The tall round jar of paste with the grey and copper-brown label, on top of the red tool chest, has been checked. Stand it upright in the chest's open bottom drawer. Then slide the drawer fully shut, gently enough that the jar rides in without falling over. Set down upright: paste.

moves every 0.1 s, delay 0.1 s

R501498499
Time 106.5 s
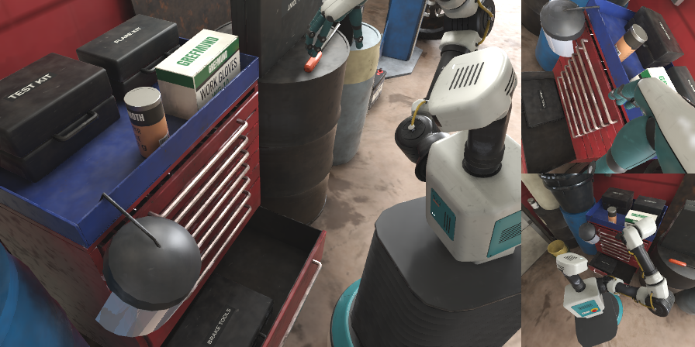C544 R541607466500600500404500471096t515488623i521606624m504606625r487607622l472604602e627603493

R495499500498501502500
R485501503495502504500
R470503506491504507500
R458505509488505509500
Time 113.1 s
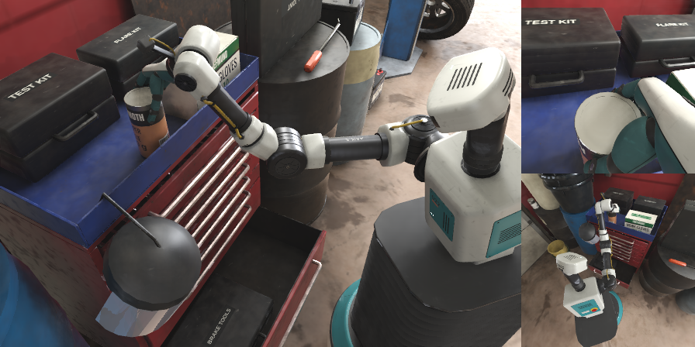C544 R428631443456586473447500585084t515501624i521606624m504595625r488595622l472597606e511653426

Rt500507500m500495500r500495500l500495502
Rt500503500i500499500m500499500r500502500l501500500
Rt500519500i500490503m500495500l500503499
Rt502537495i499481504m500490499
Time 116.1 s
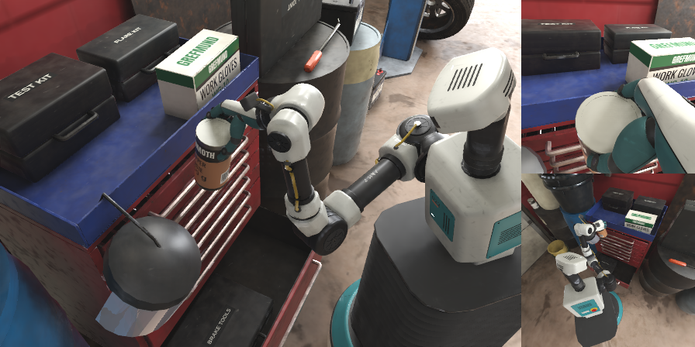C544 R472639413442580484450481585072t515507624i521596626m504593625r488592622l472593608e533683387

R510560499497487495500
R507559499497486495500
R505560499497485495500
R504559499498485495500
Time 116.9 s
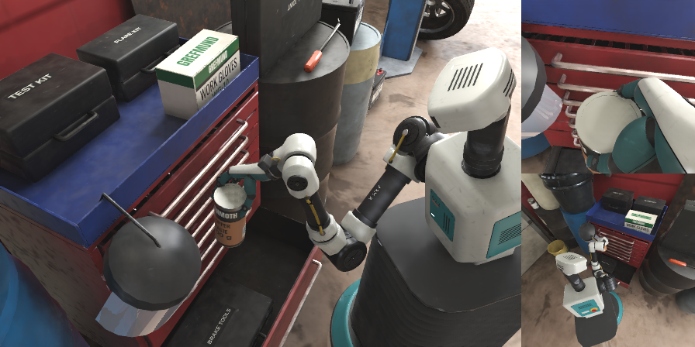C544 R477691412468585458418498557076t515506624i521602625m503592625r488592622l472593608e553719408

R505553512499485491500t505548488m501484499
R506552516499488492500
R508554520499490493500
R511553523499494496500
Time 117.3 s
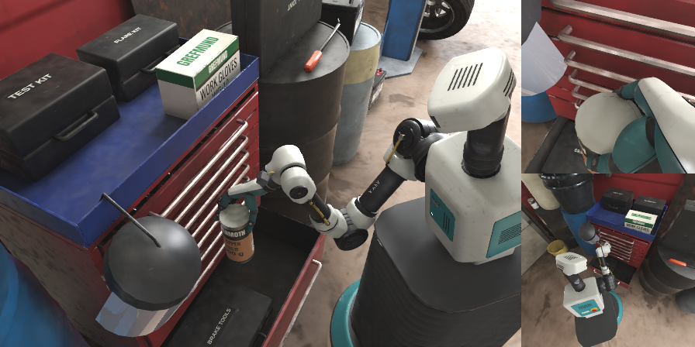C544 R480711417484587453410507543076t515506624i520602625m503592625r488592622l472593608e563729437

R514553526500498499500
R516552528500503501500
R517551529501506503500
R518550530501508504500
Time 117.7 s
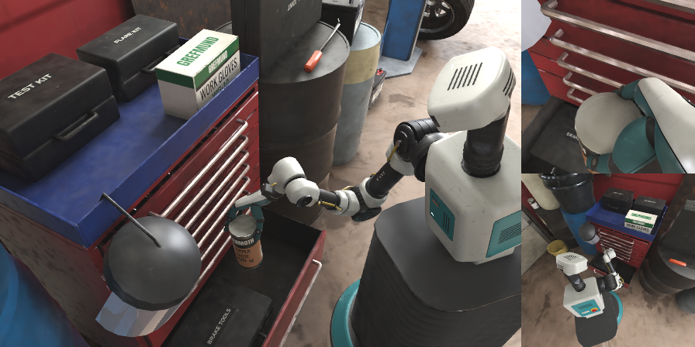C544 R485732426487587452409509541076t515506624i520602625m504592626r488592622l472593608e583731461

R520549532501510504500
R520548533501511504500
R520548534502512503500
R520547534502513503500
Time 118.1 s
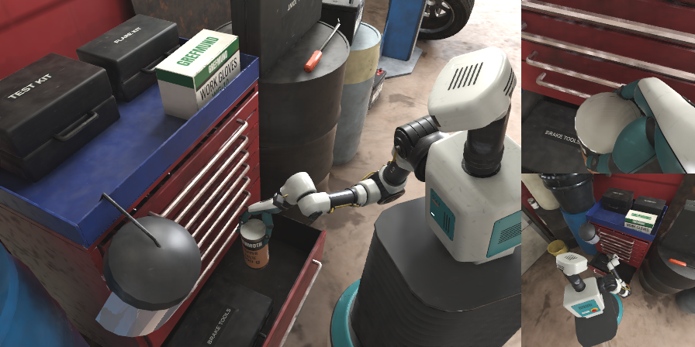C544 R492752439476586455415504553076t515506624i520602625m503592626r488592622l472593608e602727471

R520546534501514503500
R519546535501514502500
R518545536501514502500
R517544537501514501500
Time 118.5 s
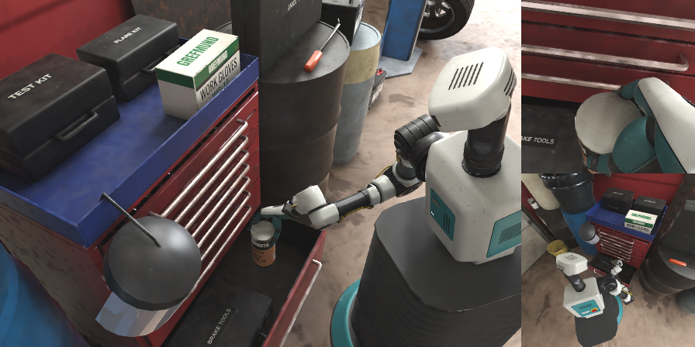C544 R498772453466586462426501567076t515506624i520602625m503592626r488592622l472593608e612723474

R516544538501514501500
R514543538501514501500
R512540536501513501500
R510532529500511501500
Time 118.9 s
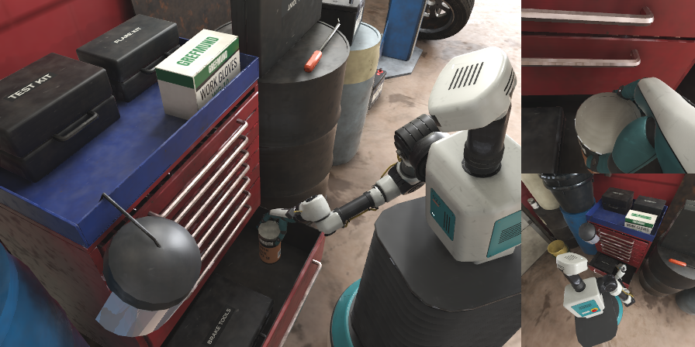C544 R504790468459586470440499580076t515506624i520602625m503592626r488592622l472593608e613723474

R508522522500508500500
R506510512
R503502505
hold
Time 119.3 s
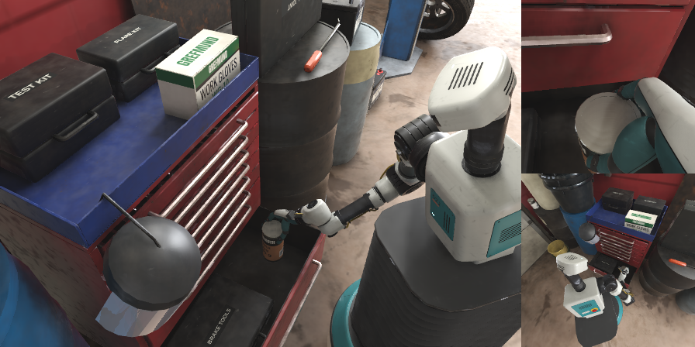C544 R506799476456586473447500585076t515506624i520602625m503592626r488592622l472593608e612723474

hold
hold
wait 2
R499496500
hold
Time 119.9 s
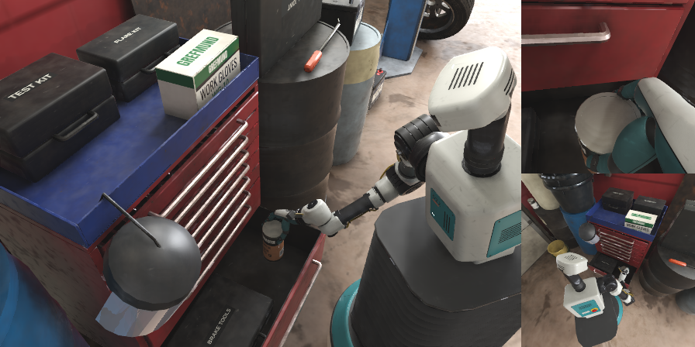C544 R506799476457586473447500585076t515506624i520602625m503592626r488592622l472593608e612723474

hold
hold
R501497500
R502503500e500504502
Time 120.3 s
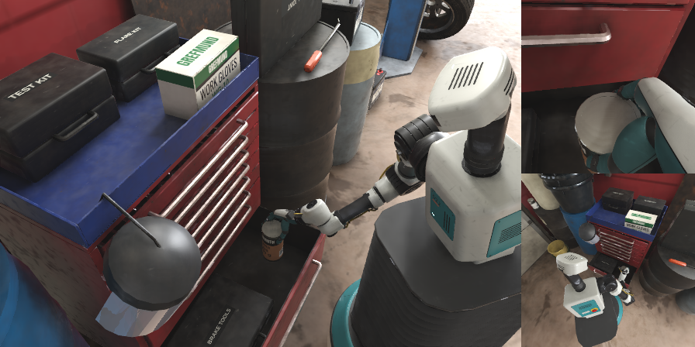C544 R506799476457586473447500585076t515506624i520602625m503592626r488592622l472593608e612723474

R503512501e500512503
R504523501500501499500e499520503
R503527501e498524503
R501525500500500500500e498524504
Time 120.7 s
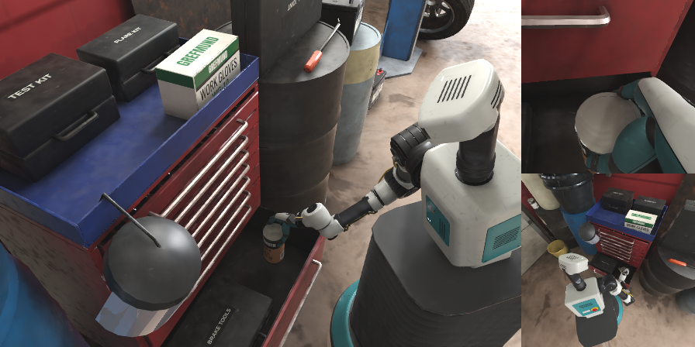C544 R507807476457587474448500585076t515506624i520602625m503592626r488592622l472593608e612730474

R501521500e498522506
R500518499e498521506
R499515499e498520507
R497507499500500501500e499516511
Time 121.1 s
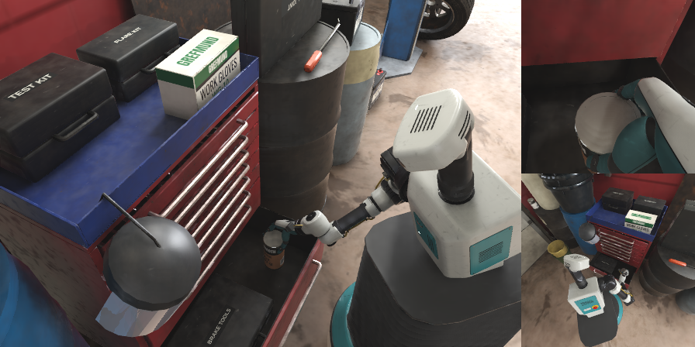C544 R507817476457586474447500585076t515506624i520602625m503592626r488592622l472593608e611739476

R497498499500500502500
hold
hold
hold
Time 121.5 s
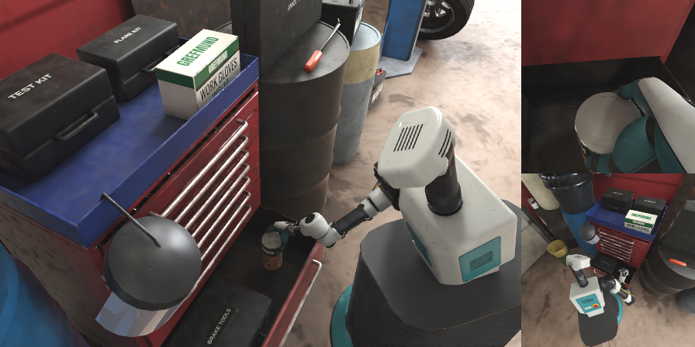C544 R505816476456586473447499585076t515506624i520602625m504592626r488592622l472593608e611740479

hold
R500510500
R501520500
R501523500t504549488i500480504
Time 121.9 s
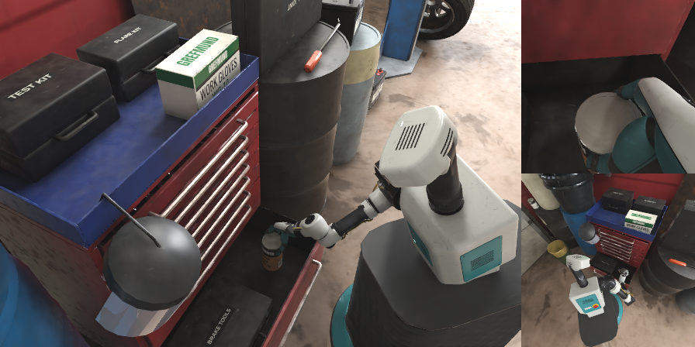C544 R505821476456586474447499585076t515506624i520602625m503592626r488592622l472593608e610742476

R501517500
R501511500499500500500
R502508500
R501504500
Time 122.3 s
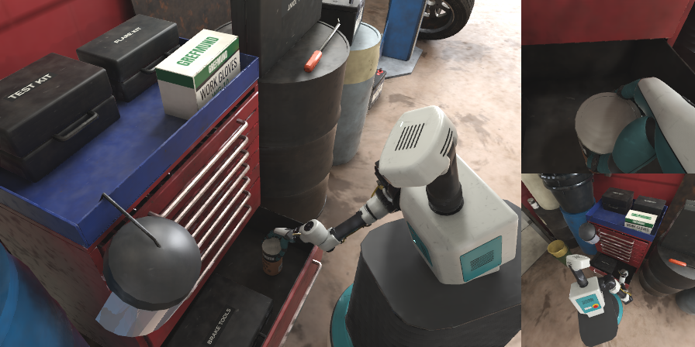C544 R505827476456585473447500585076t514506624i521602625m504592626r488592622l472593608e608745473

R502502500
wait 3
R501503499t502526498i499490503m500492500
R501502499t499500500i500499500m500499500
R501501499t500498500i500501500m500502500r500502500l500502499
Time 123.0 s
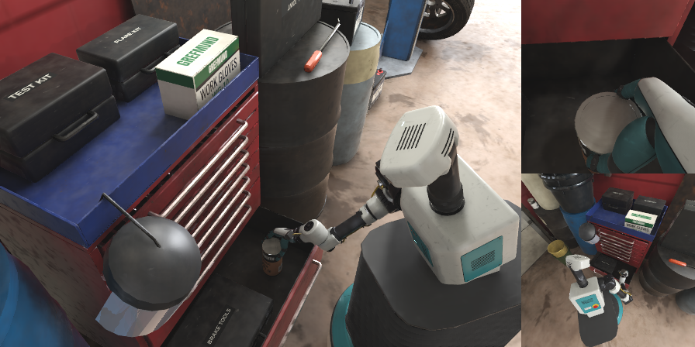C544 R505827476456585473447500585077t515505624i522603625m504592626r488592622l472593608e608745473

Rt500497500i500501500m500505500r500505500l500504498
R501500499t501489499m500511500r500510500l500508496
R502499500t501479496i499501500m500513500r500510500l500511494
R502498500t500485498i499501500r500508500l500508496
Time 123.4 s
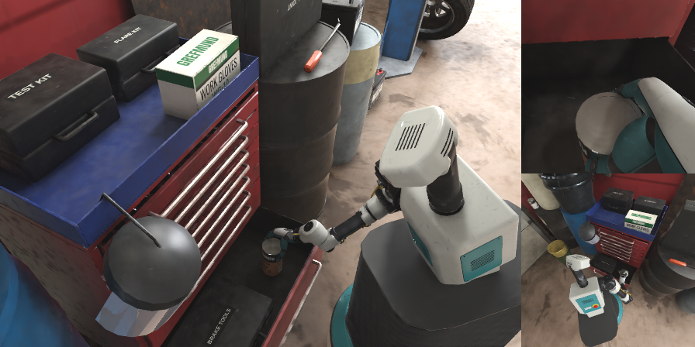C544 R505827476456585473447500585090t515497624i522605624m504600626r488600622l472599605e608745473

Rt500494499r500505500
Rt500502501r500503500
hold
hold
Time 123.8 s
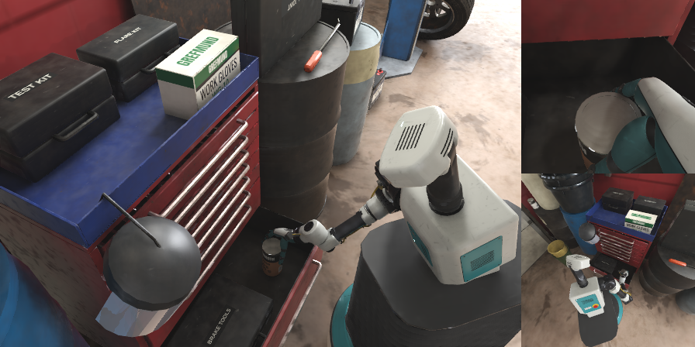C544 R506827476456586473447500585096t515487623i521606624m504607626r487607622l472605602e608745473

Rl500499500
Rt500501500
hold
R501499500
hold
